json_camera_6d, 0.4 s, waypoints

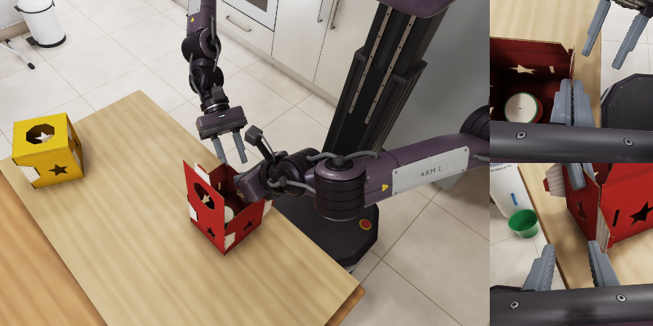R -25 -4 840, 33 94 -7, -91 29 -28, 36. L -8 33 762, -49 9 87, 72 -52 46, 1. Base. Camera 1495, 5 -61 -79
{"right": {"position": [-0.025, -0.004, 0.840], "rotation": [0.241, -0.156, -0.958, -0.914, 0.294, -0.278], "gripper": 0.036}, "left": {"position": [-0.008, 0.033, 0.762], "rotation": [-0.492, -0.849, -0.192, 0.719, -0.520, 0.460], "gripper": 0.001}, "base": [0.000, 0.000, 0.000]}

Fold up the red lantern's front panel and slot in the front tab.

{"right": {"position": [-0.042, 0.013, 0.828], "rotation": [0.240, -0.156, -0.958, -0.914, 0.295, -0.277], "gripper": 0.036}, "left": {"position": [-0.008, 0.033, 0.765], "rotation": [-0.492, -0.851, -0.185, 0.719, -0.516, 0.465], "gripper": 0.000}, "base": [0.000, 0.000, 0.000]}
